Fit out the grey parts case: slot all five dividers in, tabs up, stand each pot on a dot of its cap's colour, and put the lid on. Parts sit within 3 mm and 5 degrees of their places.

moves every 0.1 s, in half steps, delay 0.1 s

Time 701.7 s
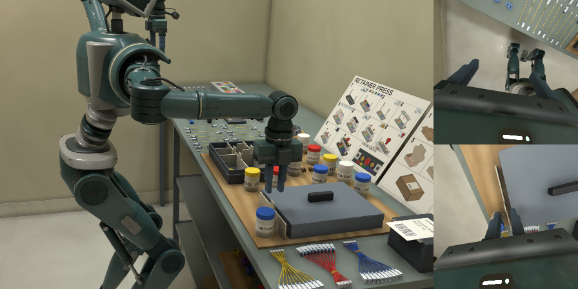C520 R541618498501600500596499526021e466560484 L442563690499600500541500409110e372512716

R500544500
R500536500
R500522500500500500479
R500512500
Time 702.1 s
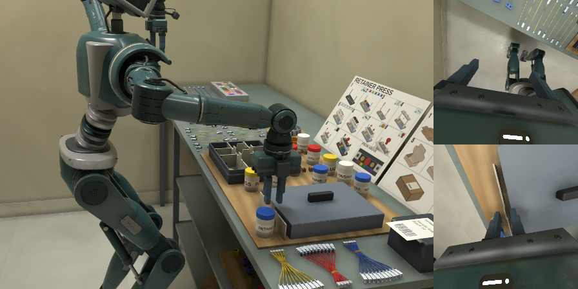C520 R541625498501600500596499526021e466560484 L442563690499600500541500409110e372512716

R500506500
hold
hold
hold
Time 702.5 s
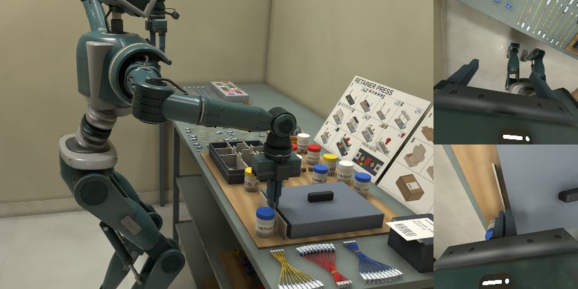C520 R541627498501600500596499526002e467560484 L442563690499600500541500409110e372512716

R500490500
R500472500
R500440500
R499414503500502500500e496506497
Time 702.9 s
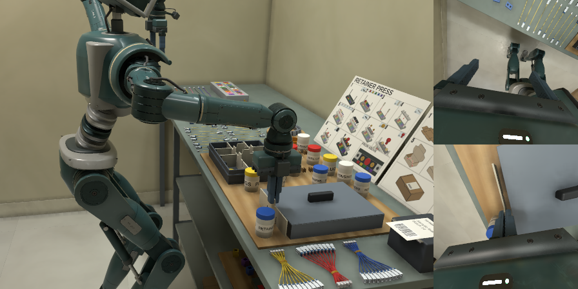C520 R541623498501600500596499526002e466560484 L442563690499600500541500409110e372512716

R498410510500506500500
R498424522500512500500
R495454552499530503500
R492478585500552500500
